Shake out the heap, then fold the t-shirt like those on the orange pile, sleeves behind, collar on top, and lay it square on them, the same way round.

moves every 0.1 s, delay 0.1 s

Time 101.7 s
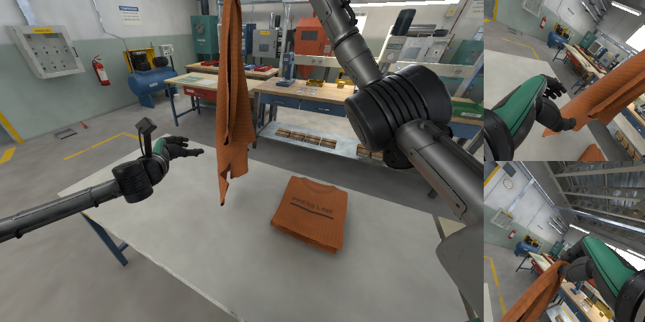C536 R497481416468561572475421556000t516539624i522552626m503548625r487547621l473549609e554526314 L464574368565535568572500431060t515491624i521415625m504416625r488416622l473413609e389558262 E489536

hold
hold
hold
hold
hold
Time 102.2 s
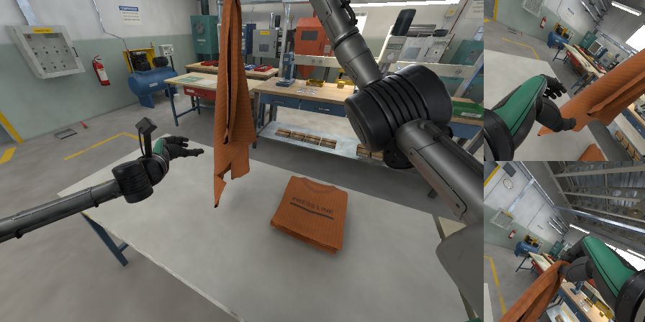C536 R497481416468561572475421556000t516539624i522552626m503548625r487547621l473549609e554526314 L464574368565535568572500431060t515491624i521415625m504416625r488416622l473413609e389558262 E489536

hold
hold
hold
hold
hold
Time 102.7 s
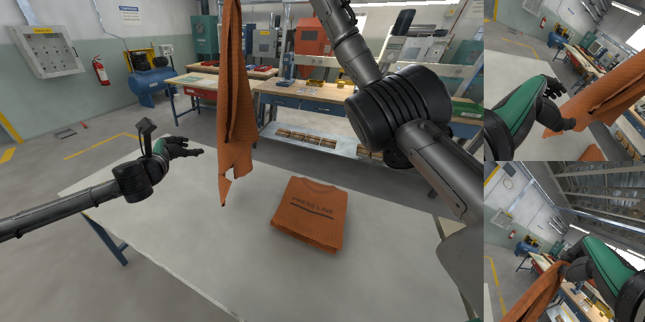C536 R497481416468561572475421556000t516539624i522552626m503548625r487547621l473549609e554526314 L464574368565535568572500431060t515491624i521415625m504416625r488416622l473413609e389558262 E489536

hold
hold
hold
hold
hold
